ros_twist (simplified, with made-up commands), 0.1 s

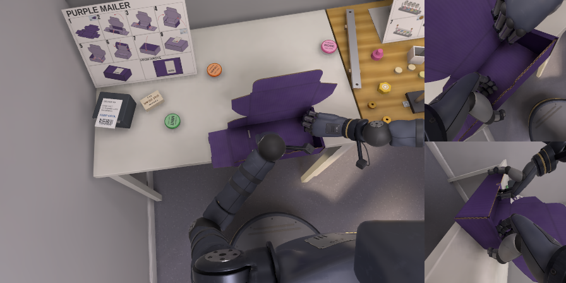R 490 -117 869, 63 2 -78, 5 100 7, 25, tips 13 24 124, 21 65 125, 5 64 125, -13 65 121, -28 68 109. L 404 42 846, -28 2 -96, -94 19 28, 49, tips 15 -15 125, 21 -79 126, 4 -78 126, -13 -79 122, -28 -80 109. Base. Camera 137 198 1772, 35 4 -94, -11 -99 -8

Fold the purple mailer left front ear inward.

right_twist: {linear: {x: -0.049, y: 0.013, z: 0.095}, angular: {x: 0.00, y: 0.57, z: -0.40}}
right_gripper: {position: 0.031}
right_thumb: {thumb_x: 0.009, thumb_y: 0.002, thumb_z: 0.000}
right_index: {index_x: 0.000, index_y: 0.017, index_z: 0.008}
right_middle: {middle_x: 0.000, middle_y: 0.000, middle_z: 0.000}
right_ring: {ring_x: 0.000, ring_y: 0.000, ring_z: 0.000}
right_little: {little_x: 0.000, little_y: 0.000, little_z: 0.000}
left_twist: {linear: {x: 0.000, y: 0.000, z: 0.000}, angular: {x: 0.00, y: 0.00, z: 0.00}}
left_gripper: {position: 0.049}
left_thumb: {thumb_x: 0.000, thumb_y: 0.000, thumb_z: 0.000}
left_index: {index_x: 0.000, index_y: 0.000, index_z: 0.000}
left_middle: {middle_x: 0.000, middle_y: 0.000, middle_z: 0.000}
left_ring: {ring_x: 0.000, ring_y: 0.000, ring_z: 0.000}
left_little: {little_x: 0.000, little_y: 0.000, little_z: 0.000}
cmd_vel: {linear: {x: 0.000, y: 0.000}, angular: {z: 0.00}}
